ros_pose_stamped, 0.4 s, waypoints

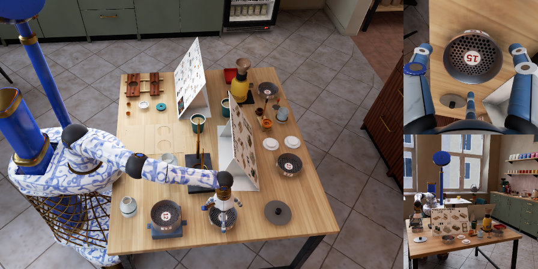R 699 -175 820, 8 -2 -100, 1 100 -2, 142, tips 0 -82 146, 71 41 147, -71 41 147. Base. Camera 608 -828 2106, -2 65 -76, 100 6 2
pose: {position: {x: 0.6992, y: -0.1745, z: 0.8197}, orientation: {x: 0.003, y: 0.999, z: -0.009, w: 0.040}}
gripper: {position: 0.1421}
thumb: {thumb_x: 0.0000, thumb_y: -0.0820, thumb_z: 0.1464}
index: {index_x: 0.0709, index_y: 0.0407, index_z: 0.1466}
middle: {middle_x: -0.0714, middle_y: 0.0415, middle_z: 0.1469}
base: {forward: 0.0000, left: 0.0000, turn_left: 0.000}

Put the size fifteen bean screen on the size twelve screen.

pose: {position: {x: 0.6992, y: -0.1745, z: 0.7917}, orientation: {x: 0.003, y: 0.999, z: -0.010, w: 0.041}}
thumb: {thumb_x: 0.0000, thumb_y: -0.0819, thumb_z: 0.1464}
index: {index_x: 0.0707, index_y: 0.0404, index_z: 0.1467}
middle: {middle_x: -0.0706, middle_y: 0.0405, middle_z: 0.1470}
base: {forward: 0.0000, left: 0.0003, turn_left: 0.000}
